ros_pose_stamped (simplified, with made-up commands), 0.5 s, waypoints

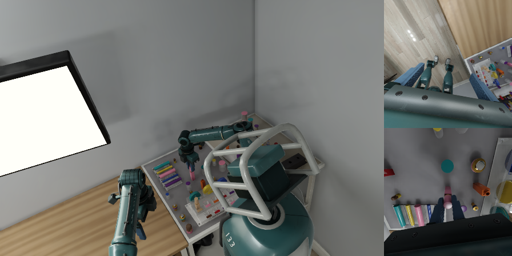R 406 -566 89, 0 0 -100, -80 60 0, 18. L 415 -38 386, 0 0 -100, 0 -100 0, 110. Base. Camera 40 520 1253, 23 -75 -62, -97 -19 -13
right_pose: {position: {x: 0.4063, y: -0.5662, z: 0.0890}, orientation: {x: 0.445, y: -0.896, z: -0.002, w: 0.000}}
right_gripper: {position: 0.0179}
left_pose: {position: {x: 0.4146, y: -0.0376, z: 0.3855}, orientation: {x: 1.000, y: 0.000, z: 0.000, w: 0.000}}
left_gripper: {position: 0.1100}
base: {forward: 0.0000, left: 0.0000, turn_left: 0.000}

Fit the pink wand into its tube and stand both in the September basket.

right_pose: {position: {x: 0.4054, y: -0.5662, z: 0.0852}, orientation: {x: 0.131, y: -0.991, z: -0.001, w: 0.003}}
right_gripper: {position: 0.0145}
left_pose: {position: {x: 0.4152, y: -0.0383, z: 0.3845}, orientation: {x: 1.000, y: 0.001, z: 0.000, w: 0.000}}
base: {forward: 0.0000, left: 0.0008, turn_left: 0.000}
